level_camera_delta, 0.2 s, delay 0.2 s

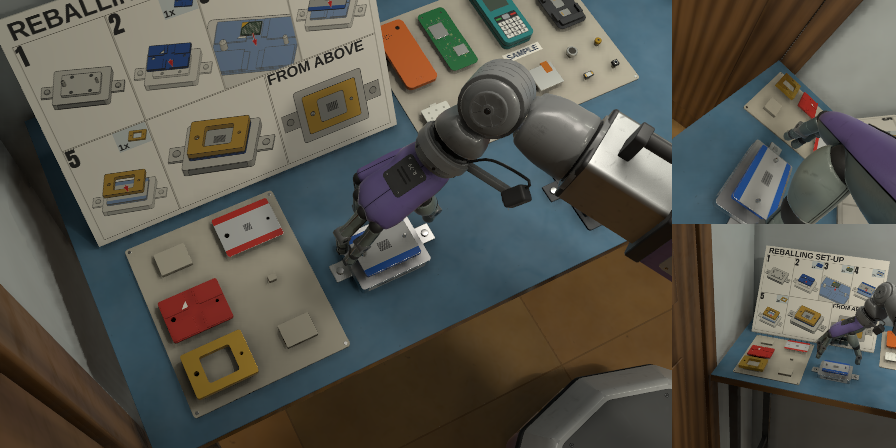R 95 873 389, 0 100 2, -89 1 -45, 93, tips 15 -9 122, 24 104 119, 6 104 123, -9 31 79, -18 32 71. Base. Camera 931, 3 91 42, 100 -4 0

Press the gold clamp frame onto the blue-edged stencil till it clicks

R456498470500500500493t500507500i500496501m500494500r500500499l500500501
